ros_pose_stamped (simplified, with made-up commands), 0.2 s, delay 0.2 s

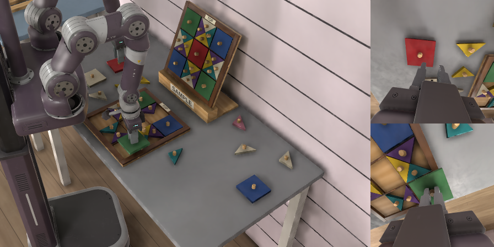R 279 -170 77, 1 -1 -100, 6 -100 1, 13. L 348 339 77, -1 -2 -100, 14 -99 2, 32. Base. Camera 29 -1441 1389, 24 68 -69, 95 -33 1
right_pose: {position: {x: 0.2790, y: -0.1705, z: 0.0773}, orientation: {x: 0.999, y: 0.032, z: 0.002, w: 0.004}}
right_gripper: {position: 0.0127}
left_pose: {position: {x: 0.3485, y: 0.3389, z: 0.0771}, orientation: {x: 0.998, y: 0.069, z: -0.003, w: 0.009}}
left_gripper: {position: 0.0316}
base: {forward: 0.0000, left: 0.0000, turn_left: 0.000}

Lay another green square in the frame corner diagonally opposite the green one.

right_pose: {position: {x: 0.2608, y: -0.1482, z: 0.0553}, orientation: {x: 0.999, y: 0.039, z: 0.000, w: 0.000}}
right_gripper: {position: 0.0000}
left_pose: {position: {x: 0.3549, y: 0.3749, z: 0.0550}, orientation: {x: 0.996, y: 0.091, z: -0.002, w: 0.005}}
